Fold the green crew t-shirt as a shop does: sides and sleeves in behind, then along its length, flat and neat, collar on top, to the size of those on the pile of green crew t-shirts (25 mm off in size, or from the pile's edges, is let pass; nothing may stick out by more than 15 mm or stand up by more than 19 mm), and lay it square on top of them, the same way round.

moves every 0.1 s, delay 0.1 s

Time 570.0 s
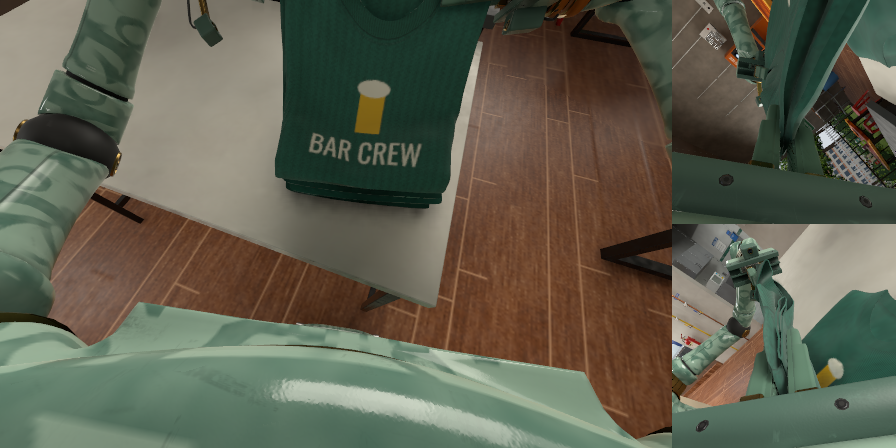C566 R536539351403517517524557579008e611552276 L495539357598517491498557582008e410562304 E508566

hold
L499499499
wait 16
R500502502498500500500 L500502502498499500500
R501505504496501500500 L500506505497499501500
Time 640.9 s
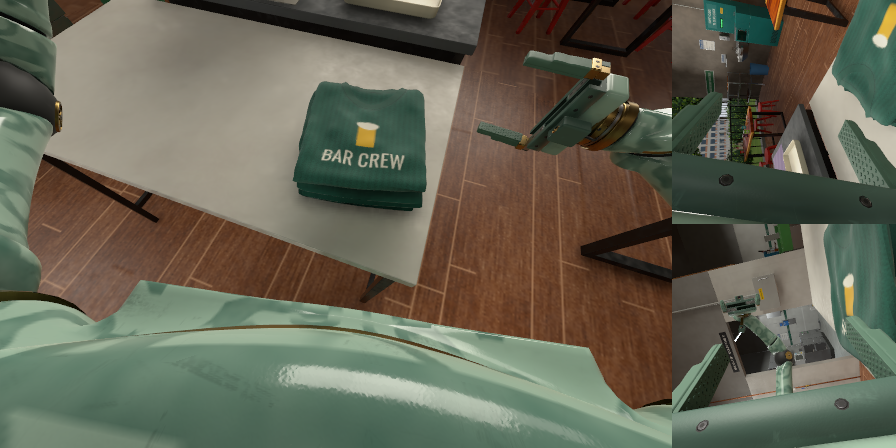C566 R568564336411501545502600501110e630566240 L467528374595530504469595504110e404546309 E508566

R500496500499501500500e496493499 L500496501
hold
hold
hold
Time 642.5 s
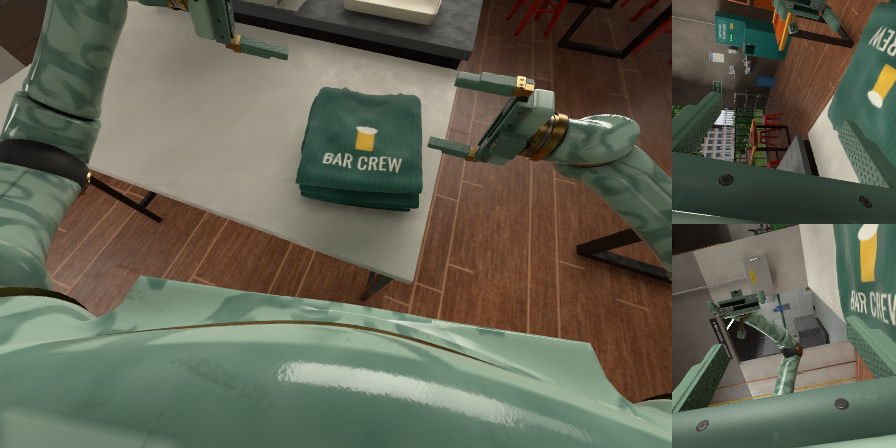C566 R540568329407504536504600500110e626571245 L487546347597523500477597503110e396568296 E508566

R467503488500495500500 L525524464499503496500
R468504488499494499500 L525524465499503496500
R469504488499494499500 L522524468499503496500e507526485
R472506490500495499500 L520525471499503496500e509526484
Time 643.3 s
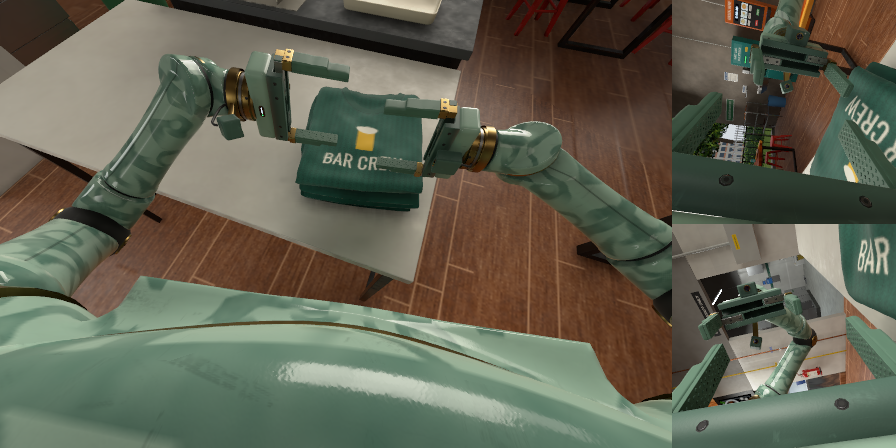C566 R517572320402506520506600500110e618576254 L505567322599512491488599502110e402588282 E508566

R490508495499494499500 L507523490499503496500
R493508497499495499500 L505522493499503497500
R496509498500497500500 L503521495
R498510498 L502520497
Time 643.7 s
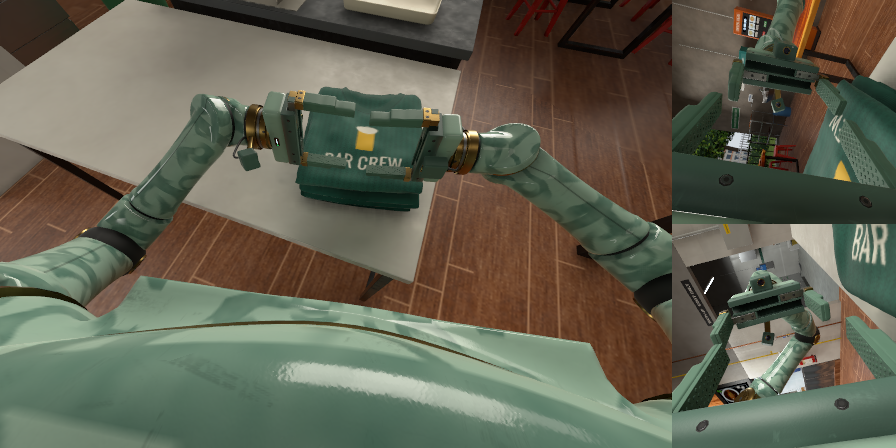C566 R513576319401507513507600500110e616578257 L507577319599507487493600501110e405594276 E508566

R499512498500499500500 L501518498500500500500
R499514499 L501517499
R499514499 L501515499
R499514499 L500513499
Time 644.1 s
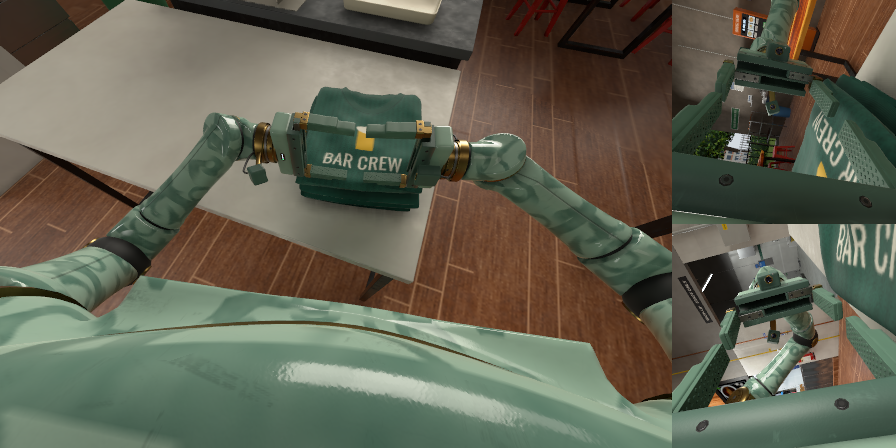C566 R513582318401507513507600500110e614581256 L507585318599507487493600501110e406597273 E508566

R500512499 L500511499
R500510499 L500509500
R500506499 L500506500
hold
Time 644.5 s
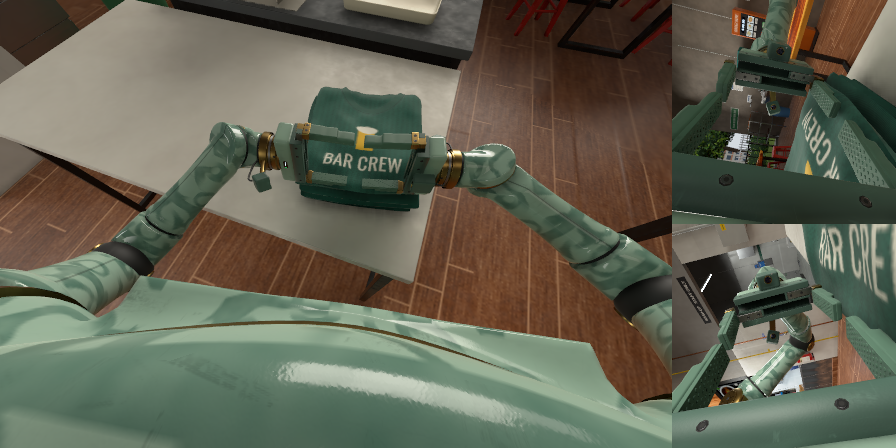C566 R513586318401507513507600500110e613583255 L507588319599507487493600501110e407598272 E508566

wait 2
R500500500 L500500499
R500501500 L500502499
R500502500 L500503500
L500503500
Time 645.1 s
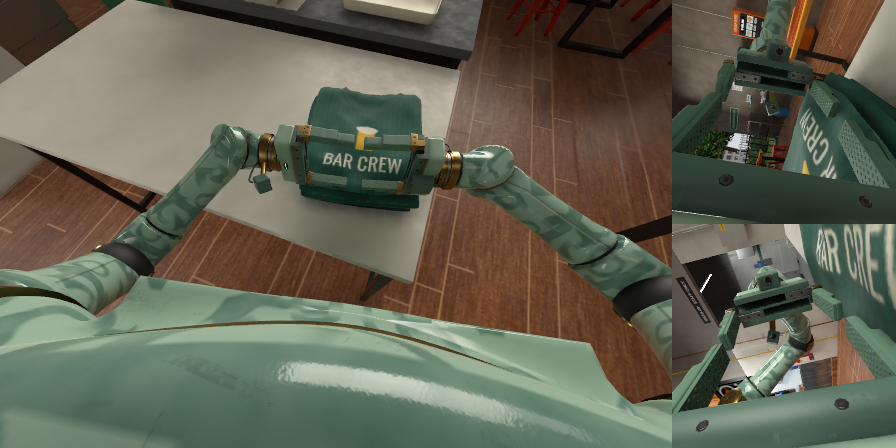C566 R513587318401507513507600500110e613583255 L507589319599507487493600501110e407598272 E508566

R500501500 L500503500
R500501499 L500503499
R500502499
L500502500
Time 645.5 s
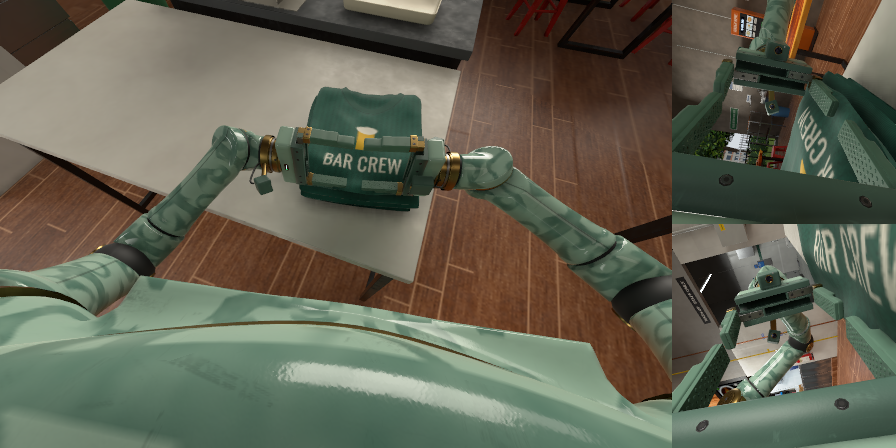C566 R513587318401507513507600500110e613583254 L508590319599507487493600501109e407598271 E508566

R500501500
R499501500 L500502500
R499502500
L499503500
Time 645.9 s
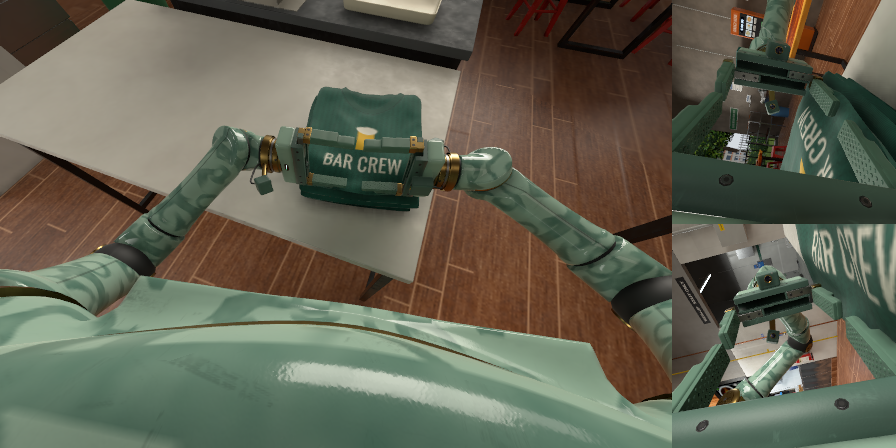C566 R513588318401507513507600500110e613583255 L508590319599507487493600501109e407598272 E508566

R500501500
R500502500
L500502500
hold
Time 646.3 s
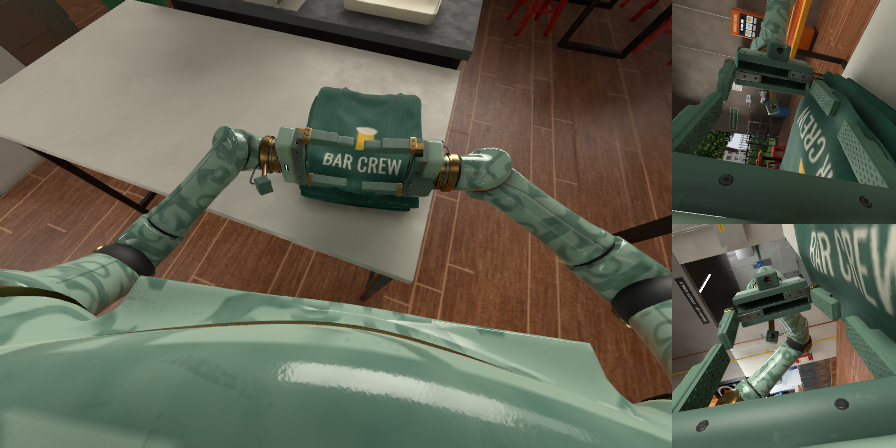C566 R513588319401507513507600500110e613583255 L507590319599507487493600501109e407598272 E508566

L500503500
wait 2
R500496500 L499497500
R500490500 L499492500
R500486500 L499487500
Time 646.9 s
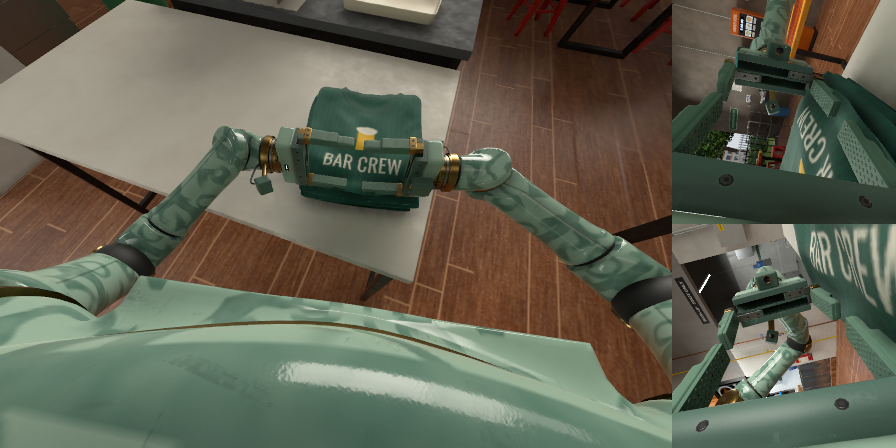C566 R513587318401507513507600500110e613582255 L507589319599508487492600501110e407598272 E508566

R500484500 L499484500500500499500
R501485500 L498485500
R503488500 L496487501
R509492499500501501500 L490491502500500499500
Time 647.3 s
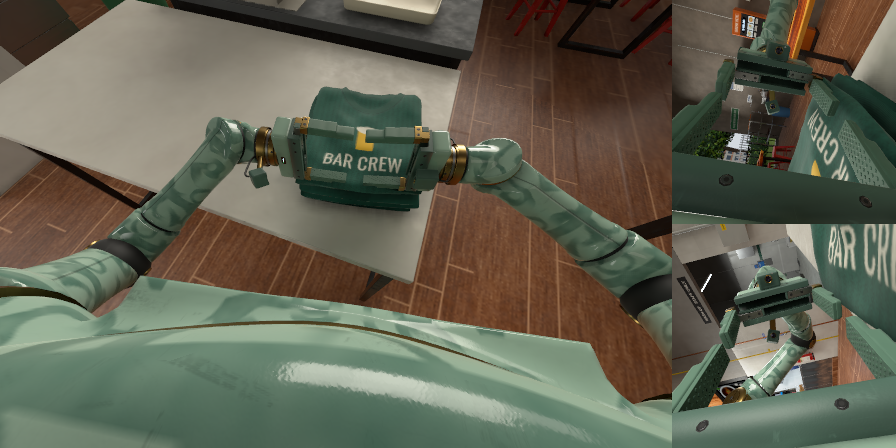C566 R513581319401507513507600500110e615580256 L507583319599507487493600501110e405596274 E508566

R517495499 L483496502
R525497498500500502500 L475498503500500498500
R530498497 L471498504500501498500
R524500497500500502500 L477499504499501498500
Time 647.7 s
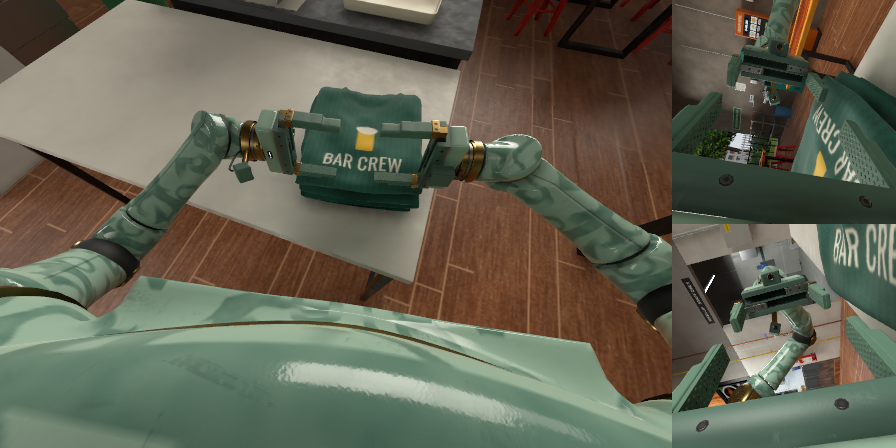C566 R522579318401505514505600499110e619578250 L498582320599505487495600501110e399594271 E508566

R514500498 L486501502
R506504499500499501500 L494505501500500499500
R503509500 L497509500
R501512500 L499512500
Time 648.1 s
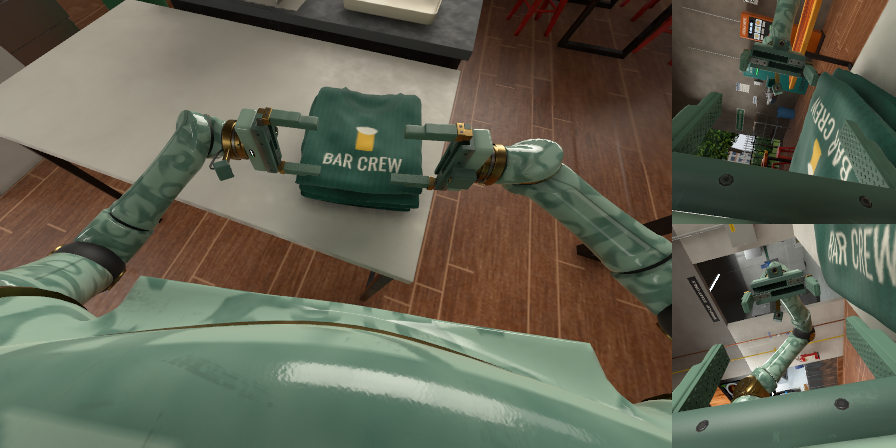C566 R527581318401503513503600500110e620578248 L493583321599503487497600500110e398594270 E508566

R500513499 L500513500
R500512499 L500513500
R500510499 L500511499
R500506499 L500506499
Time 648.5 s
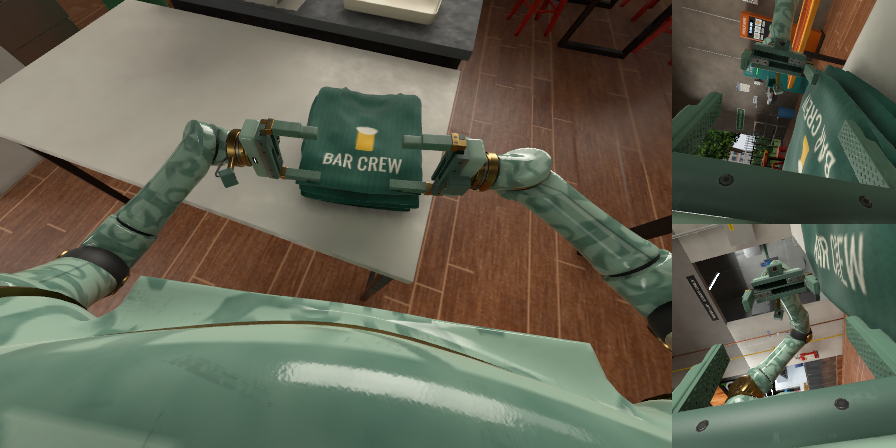C566 R528586317401503513503600500110e619580247 L493588321599503487497600500110e399595268 E508566

hold
hold
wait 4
R500501500 L500502500
R500502500
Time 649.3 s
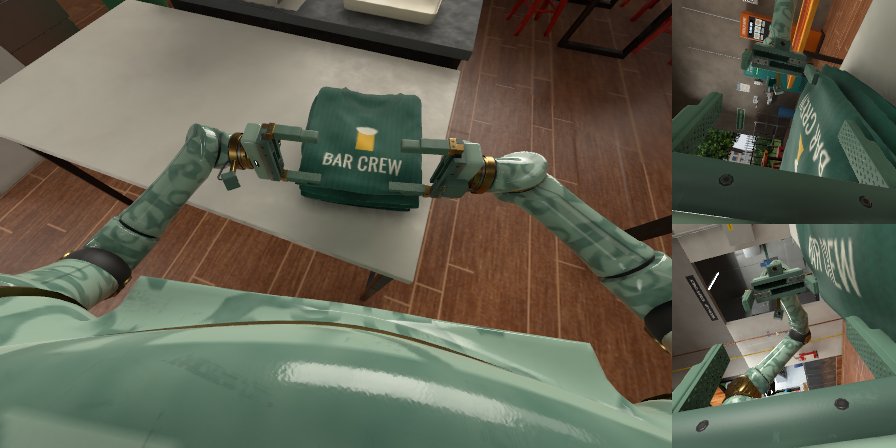C566 R528587317401503513503600500110e619581247 L493589321599503487497600500109e399595268 E508566

L500502500
L499503500
R499502500
hold
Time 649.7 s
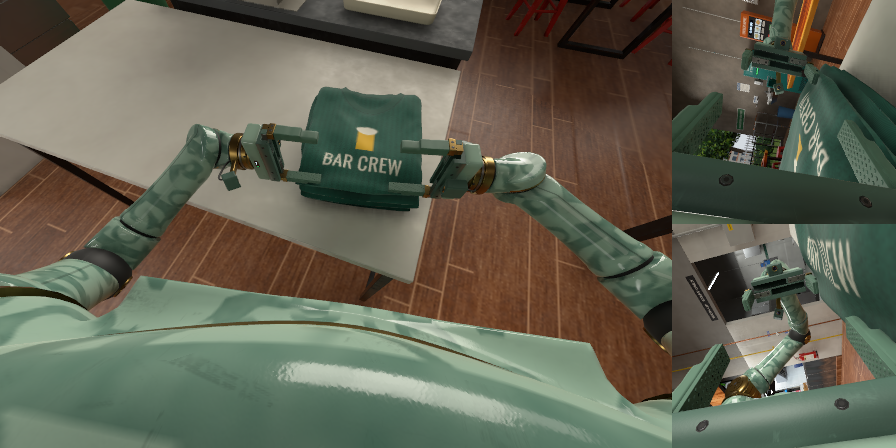C566 R528588318401503513503600500110e618581247 L493590321599503487497600500109e400595268 E508566

R500502500
L500503499
R500502500
hold
hold
L500503500
R500502500
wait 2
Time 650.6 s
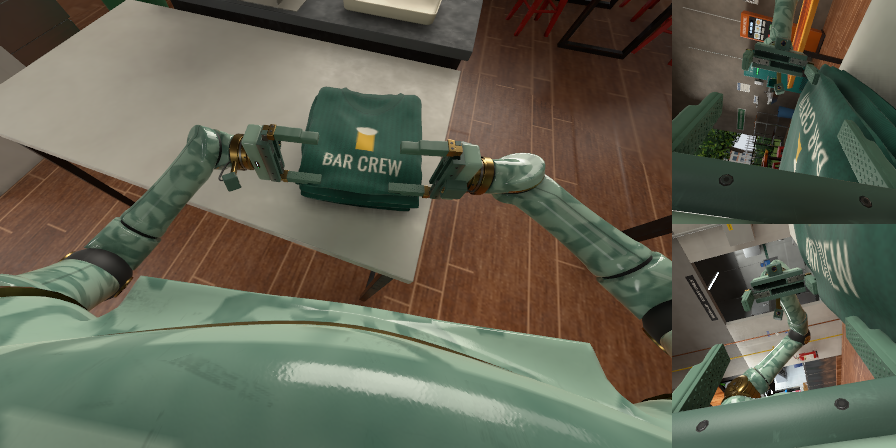C566 R528588317401503513503600500109e618581247 L493590321599503487497600500109e400596268 E508566

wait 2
R499497501 L499497500
R499491501 L499492500
R500485501 L500486500500500501500
R500482501 L500483500
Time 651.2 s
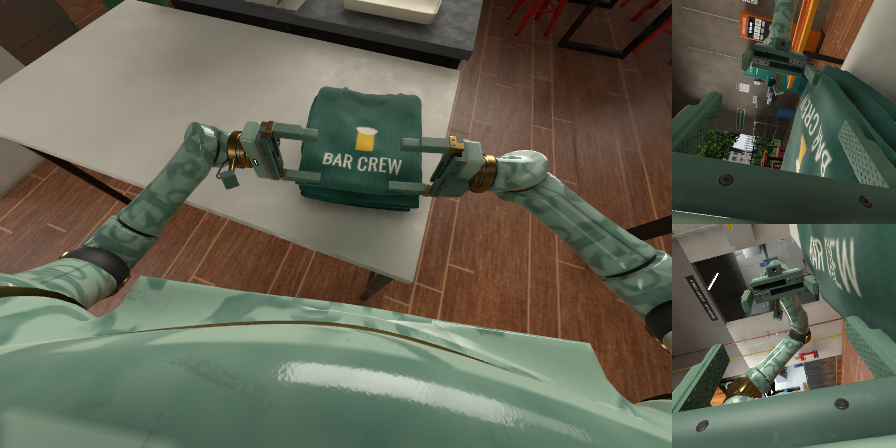C566 R528585317401504513503600499110e619580247 L493587321599503487497600500110e399594269 E508566

R500483501 L500483501
R500487502500501500500 L501487503
R501491508 L502491507
R501493513 L504494512
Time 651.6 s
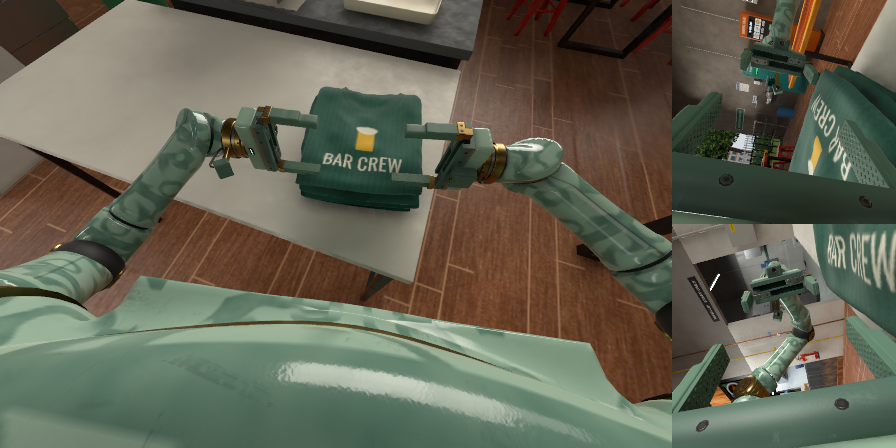C566 R528579320401503514503600499110e620578249 L493581324599504487496600500110e398592272 E508566

R500495520 L505496520
R500497526 L507496526
R500498529 L508497529
R500499529 L508498529
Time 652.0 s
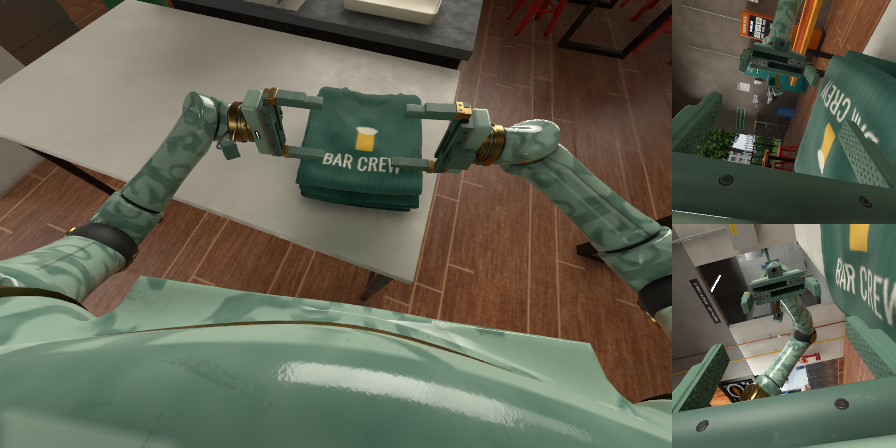C566 R528577329401503513503600499110e616578257 L496580333599504486496600500110e404591280 E508566

R500499526 L507499526
R500499522 L506499522
R500499512 L504499512
L501499504
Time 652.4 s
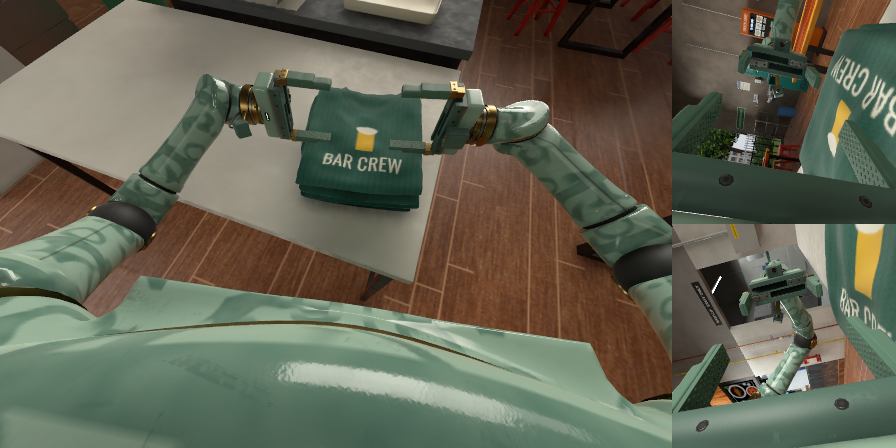C566 R528577338401503513503600499110e611577264 L499580342599504486496600500110e409589287 E508566

R500500499
hold
hold
R500503500 L500503499
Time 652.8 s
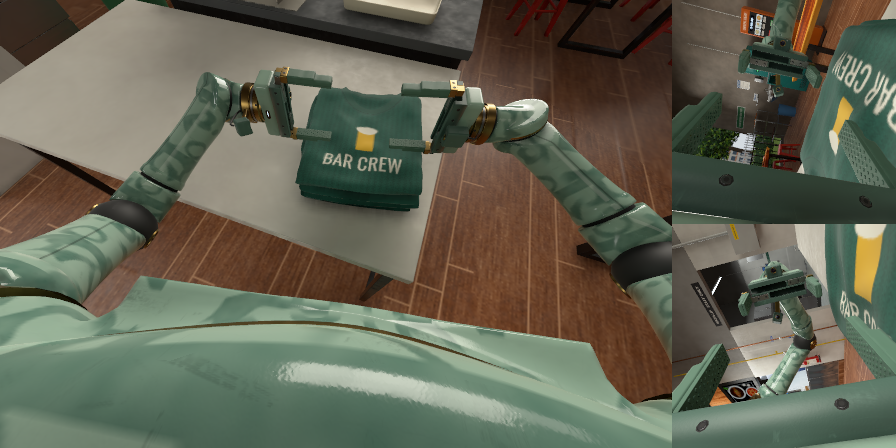C566 R528577338401503514503600499110e611577264 L499580342599504487496600500110e409589287 E508566

R500507499 L500507499
R500511499 L500511499
R501513499 L500512499
R501513499 L500513500
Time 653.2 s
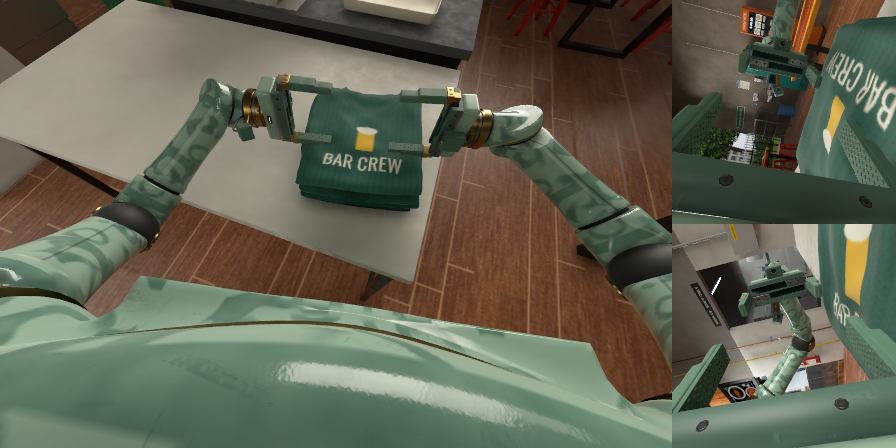C566 R528582338401503513503600499110e611579263 L499584342599504487496600500110e410591286 E508566

R500513500 L500513500500499500500
R500512500 L500511499
R500509499 L500509499
R500505499 L500505500
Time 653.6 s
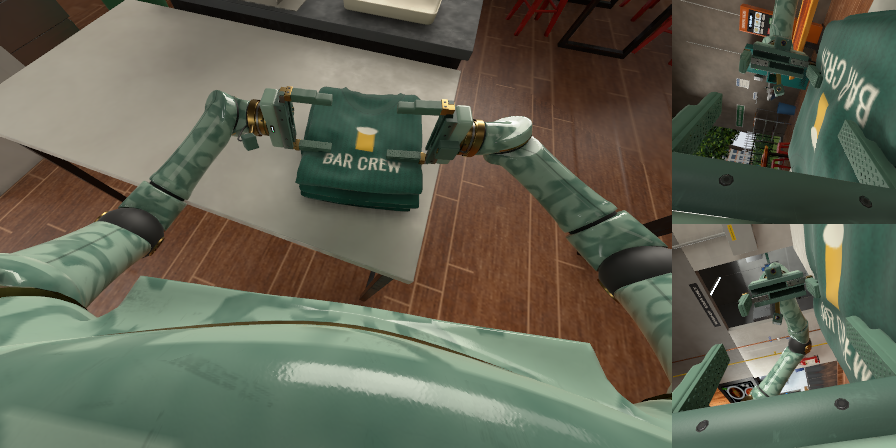C566 R528587338401503514503600499110e609580263 L499589342599504488496600500110e411592285 E508566

hold
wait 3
R500501500 L500501500
R500503500 L500503500
R500505499 L500505499
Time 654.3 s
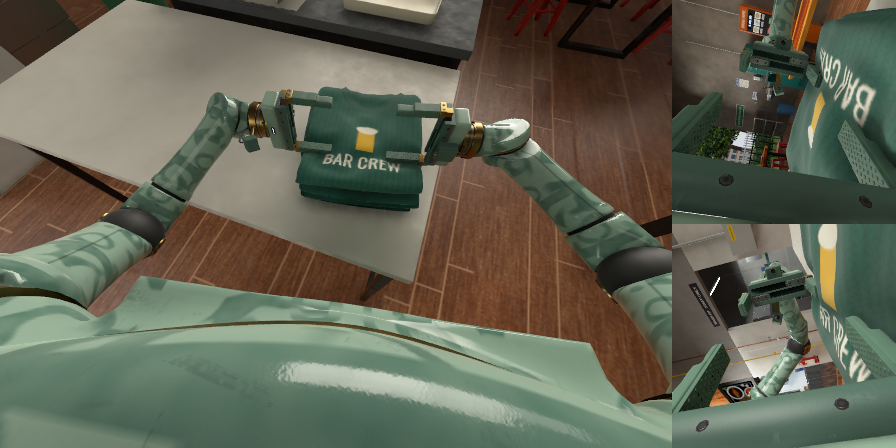C566 R528587339401503514503600499110e609581263 L499589342599504487496600500110e412592285 E508566

R500505499 L500505499
R500505500 L500505500
R500506500500500500500 L500506500
R500506500 L500507500
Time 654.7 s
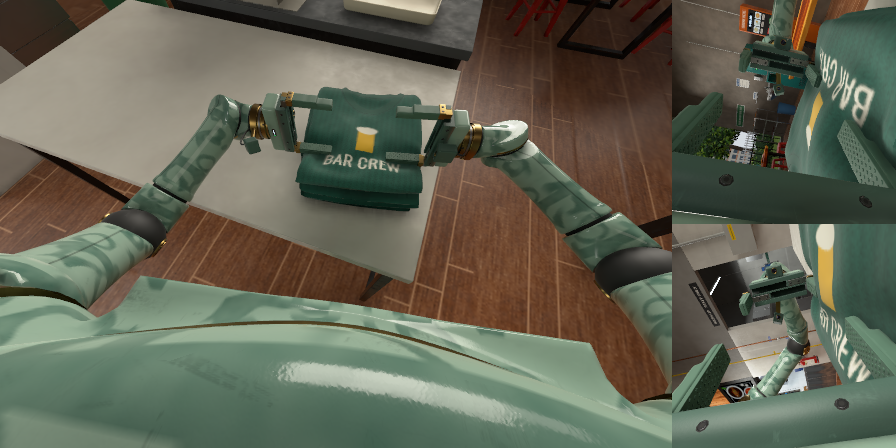C566 R528588339401503513503600500109e609581264 L499590342599503488497600501109e412593285 E508566

R500506500 L500507500
R500507500 L500507500
L500508500
R500507501
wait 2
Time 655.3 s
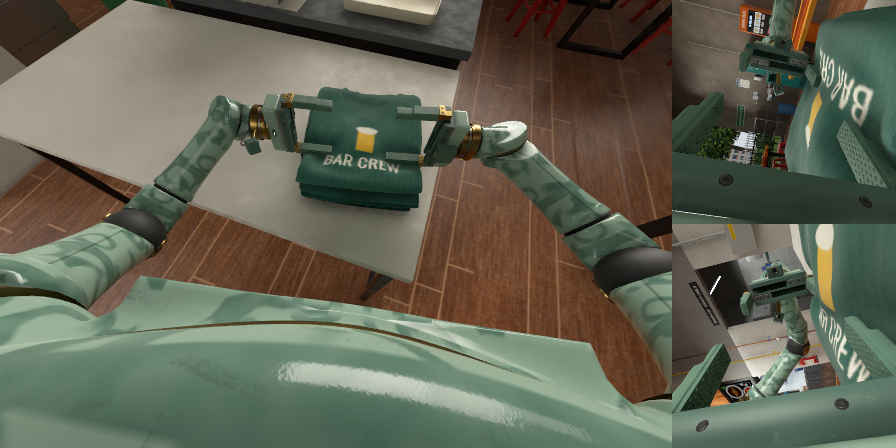C566 R528588339401503513503600500108e609581264 L499590343599504488497600501108e412593285 E508566

R500508500
L500508500
R500507500
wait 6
R500508501 L500509501
hold
L500508500
hold
hold
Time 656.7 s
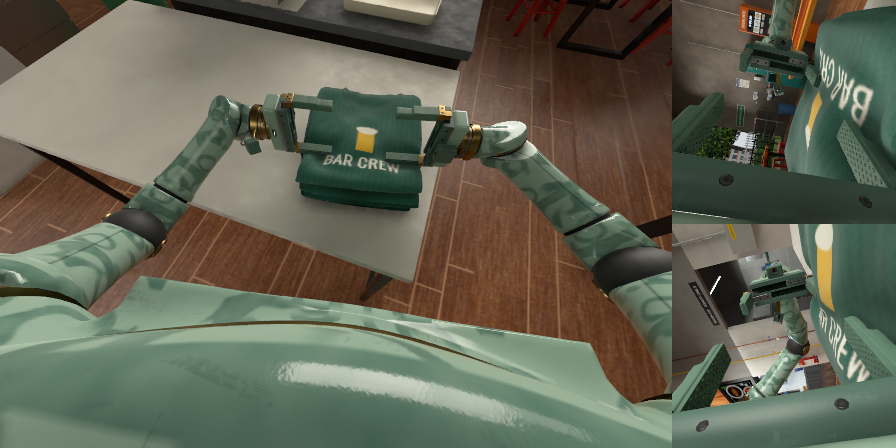C566 R528588339401503513503600500108e609581264 L499591343599503488497600501107e412593285 E508566

R500507500
hold
L500509501
R500508501
hold
L500508500
hold
L500509501
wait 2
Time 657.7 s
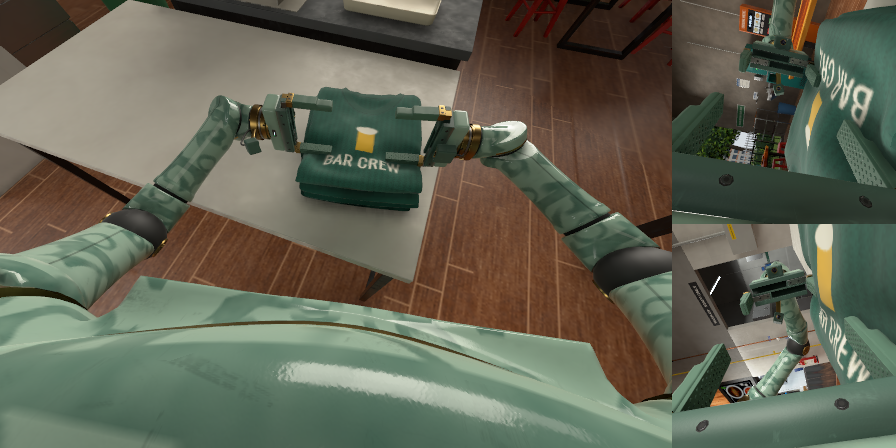C566 R528588339401503513503600500108e609581264 L499590343599504488497600501108e412593286 E508566

hold
hold
L500508500
hold
hold
L500509501
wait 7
R500504501 L500504500
R500499501 L500499500
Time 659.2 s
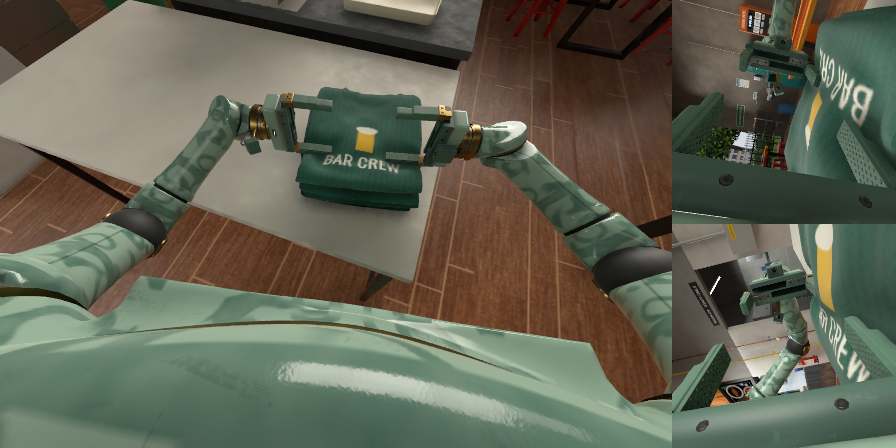C566 R528588339401503513503600500108e609581264 L499590343599504488496600501108e412593285 E508566

R500493501 L500494501
R500488500 L500488500
R500484500 L500483500500501500500
R500483500500500500500 L500483500
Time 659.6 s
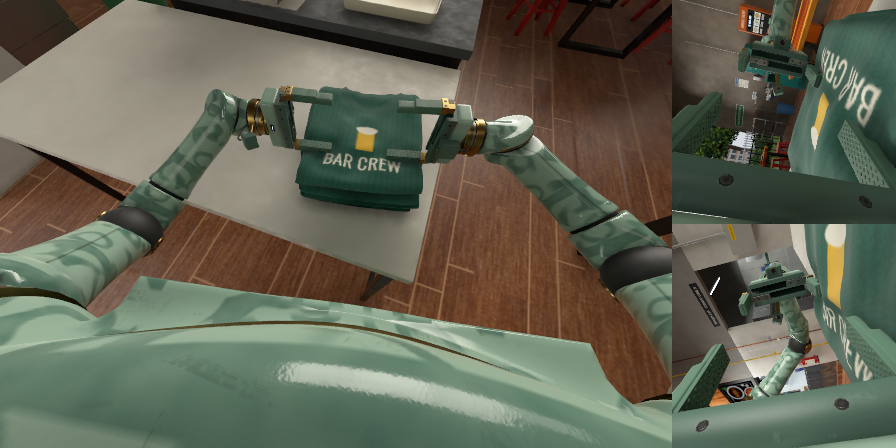C566 R528583338401503514503600500110e610579263 L499585342599504487496600500110e411591286 E508566

R500486500 L500486499
R500489500 L500489499
R500494499 L500494499
R500498499 L500498500
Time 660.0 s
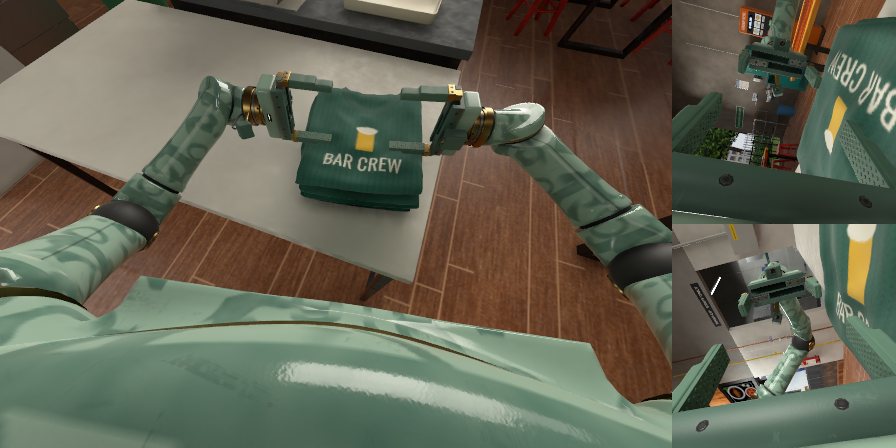C566 R528579339401504514504600500110e611577264 L499581342599504487496600500110e410589287 E508566

hold
R500500500
L500500499
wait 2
R500501500
hold
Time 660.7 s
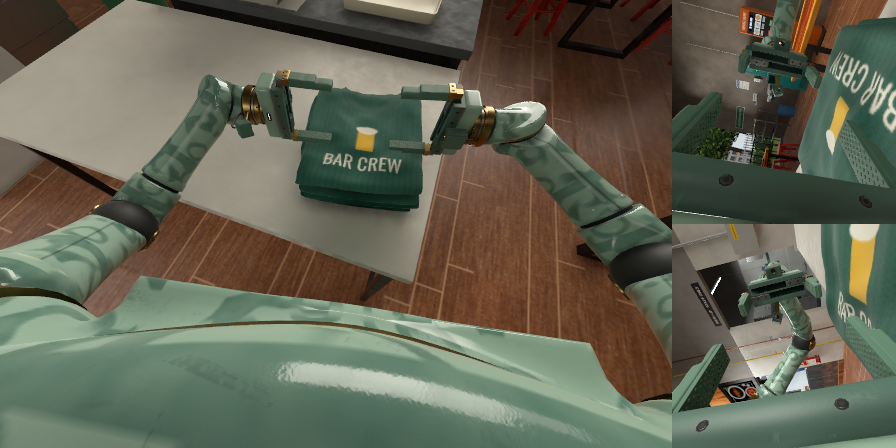C566 R528579339401503514503600499110e611578264 L499581342599504487496600500110e410589287 E508566

hold
hold
R499500494 L499500494
R499500488 L498500489
R498499484500499500500 L497500485500500499500
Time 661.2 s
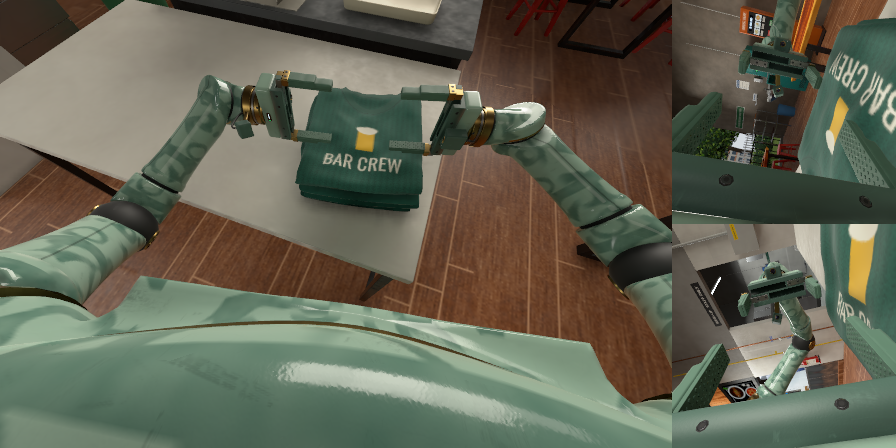C566 R528579337401504513503600499110e612578262 L499581341599504487496600500110e408590285 E508566

R498500483 L497500484
R499500486 L497500487
R499500489 L498500490
R500503494 L499504494
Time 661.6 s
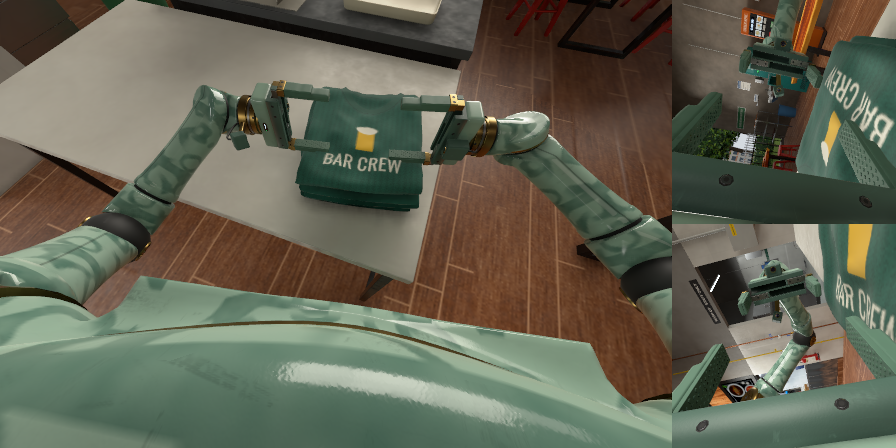C566 R527579331401504513504600499110e615578258 L497581335599503487497600500110e405591281 E508566

R500507498 L500508498
R500512500 L500511500
R500515499 L500514500
R500514499 L500514499
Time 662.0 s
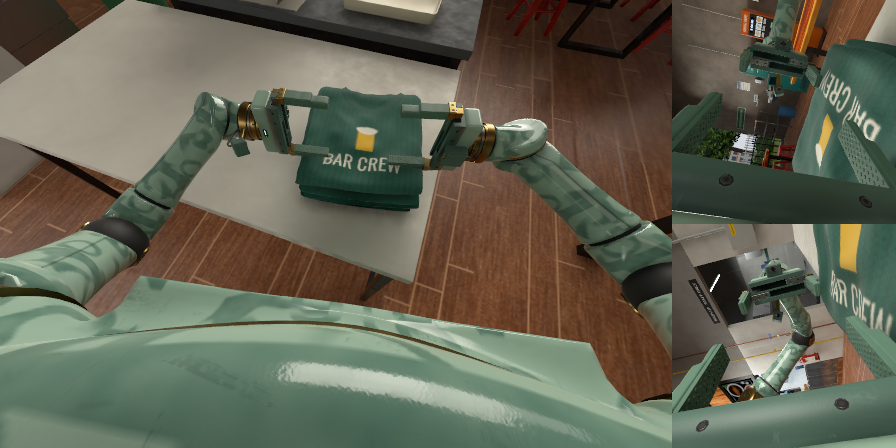C566 R527583330401503513503600499110e614580257 L497585334599503487497600500110e406593280 E508566

R500511499 L500512499
R500507500 L500507500
hold
hold
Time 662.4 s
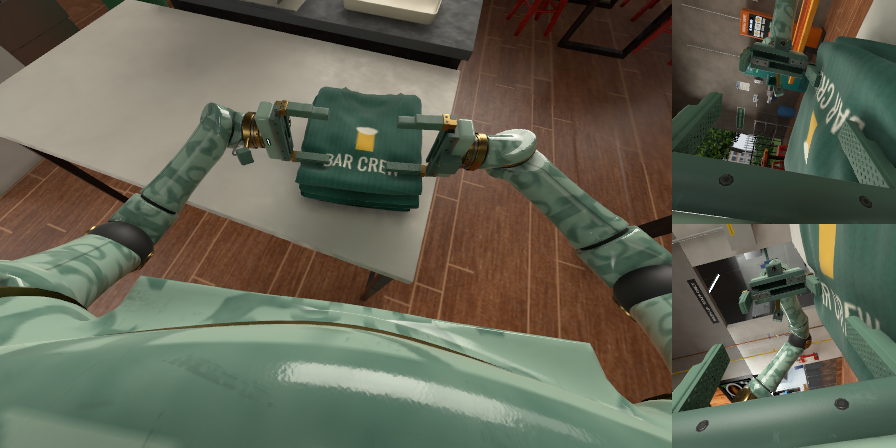C566 R527587330401503513503600500110e613581257 L497589334599503487497600500110e407594279 E508566

hold
hold
hold
L500501500
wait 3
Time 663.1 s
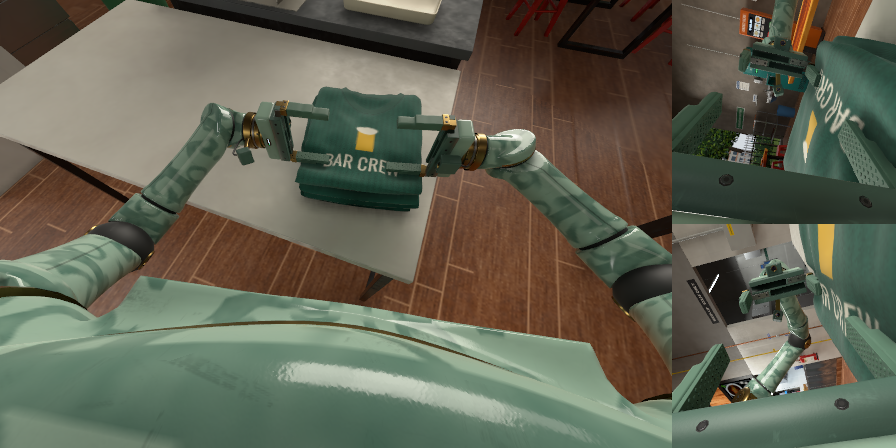C566 R527587330401503513503600500110e613581257 L497589334599503487497600500110e407594279 E508566

R500502499 L500501500
R500504499 L500504500
R500504500 L500505500
R499504500 L500505500
R499505500 L500505500
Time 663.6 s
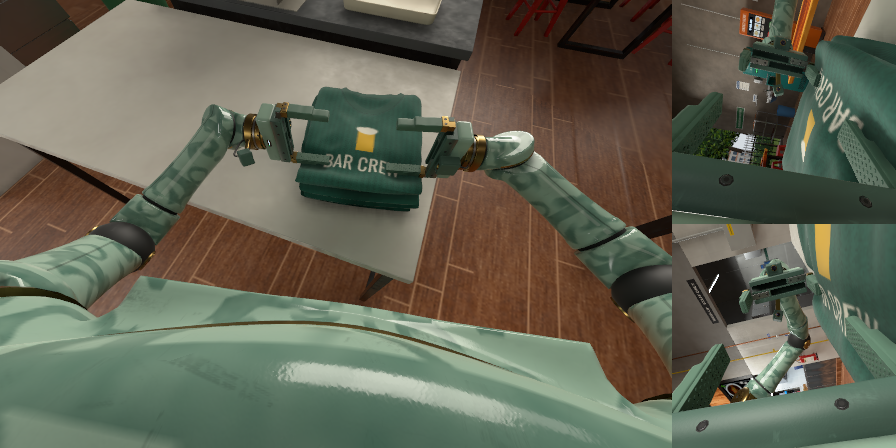C566 R527588331401503513503600500109e613582258 L497590335599503487497600500109e407594279 E508566

R500505500 L500506500
R500505500 L500506500
R500506500 L500507500
hold
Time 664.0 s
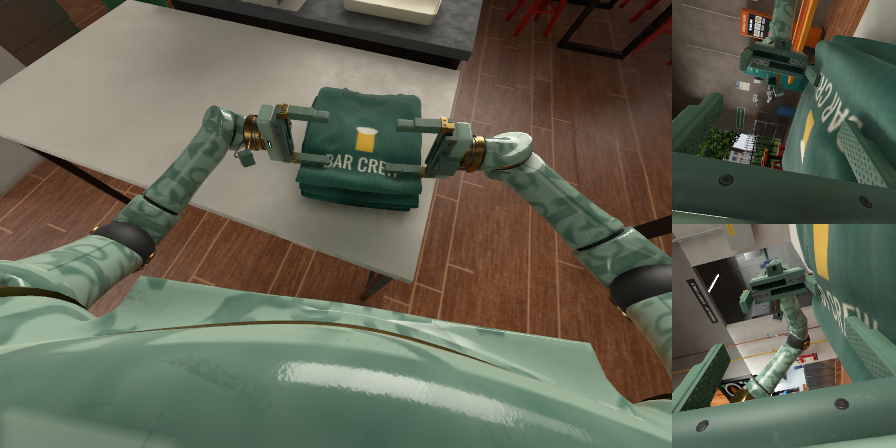C566 R527588331401503513503600500108e612582258 L497590335599503487497600501108e408594280 E508566

R500506500
R500507500 L500507501
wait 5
L500508501
hold
L500507501
hold
R500507500
hold
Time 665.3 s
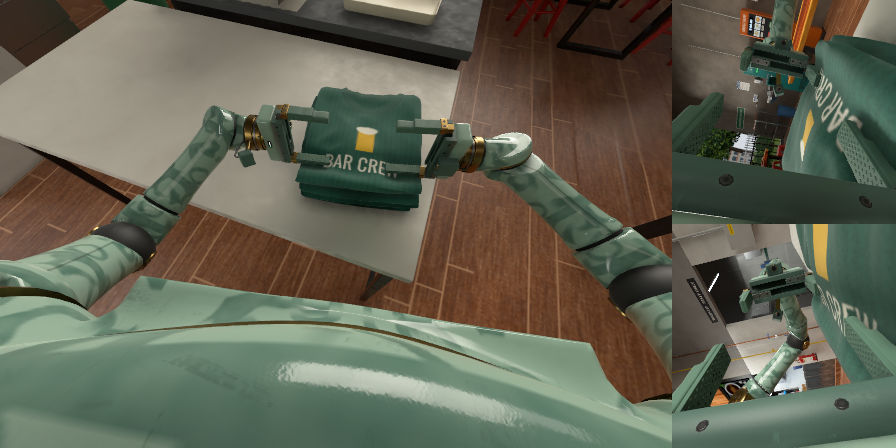C566 R527588331401503513503600501108e612582258 L497590335599503487497600501108e408594280 E508566

hold
hold
hold
hold
L500508500
hold
hold
R500508501 L500507501
L500507501499500500500
R500507500 L500508501
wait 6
R500508501
hold
hold
hold
R500507500
hold
hold
